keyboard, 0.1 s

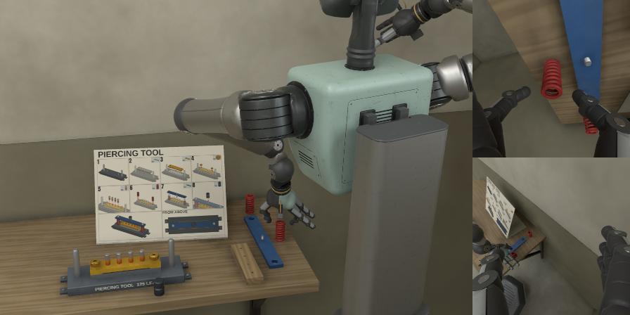R 425 475 1937, -63 62 47, 51 -13 85, 126, tips 0 -75 145, 23 74 147, 0 74 147, -23 74 147. L 152 1032 1831, 5 94 35, -99 0 15, 57, tips 0 38 145, 23 -103 129, 0 -36 146, -23 -99 132. Base. Camera 1106, 0 41 91, 100 -1 0

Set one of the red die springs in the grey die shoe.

L> f5 x9 thumb 0 -1 0 middle 0 1 0
